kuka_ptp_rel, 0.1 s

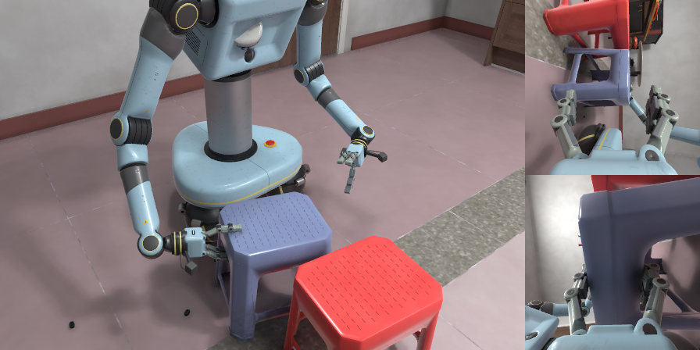R joints 14 27 59 -51 78 -41, 419 -285 268, 49 87 -9, -3 -9 -100, 69. L joints 8 15 81 -72 65 -34, 423 148 279, 43 -88 -18, -5 -22 97, 104. Torso joints 23. Camera 1126 -794 1074, -63 53 -56, 64 76 0

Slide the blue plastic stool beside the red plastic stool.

R: PTP_REL {A1 -0.09, A2 -2.21, A3 2.22, A4 -2.43, A5 -1.90, A6 1.31}
R: GRIP(49.0)
